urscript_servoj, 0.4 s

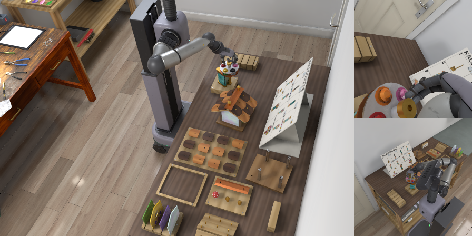R joints 152 65 47 134 -88 -58 44, 408 -122 197, -1 0 -100, 93 38 -1, 31, tips 13 18 105, 20 61 105, 6 61 105, -8 34 55. Torso joints 737. Base. Camera 864 -1493 1527, -33 54 -77, 92 37 -13
servoj([2.6601, 1.1391, 0.8120, 2.3418, -1.5311, -1.0093, 0.7705])
rq_move(157)
set_thumb([0.013, 0.018, 0.105])
set_index([0.020, 0.061, 0.105])
set_middle([0.006, 0.061, 0.105])
set_ring([-0.008, 0.034, 0.055])
set_torso([0.737])
set_base([0.000, 0.000, 0.0000])

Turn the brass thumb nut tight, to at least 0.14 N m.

servoj([2.3971, 1.1482, 0.9662, 2.0256, -0.8441, -1.0604, -0.6647])
rq_move(158)
